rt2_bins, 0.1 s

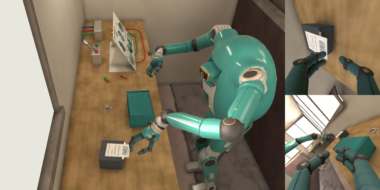R 427 -148 176, 34 94 -7, 70 -30 -64, 13, tips 0 -15 146, 12 15 146, -12 14 146. L 569 339 91, 62 17 -77, -78 12 -61, 32, tips 0 25 146, 12 -24 147, -12 -24 147. Base. Camera 642 1109 1129, -9 -74 -66, -99 10 2

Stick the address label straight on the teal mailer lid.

0 128 128 128 128 128 128 229 128 128 128 128 128 128 128 128 128 136 125 127 128 128 129 190 128 128 128 128 128 128 128 128 128 128 128 128
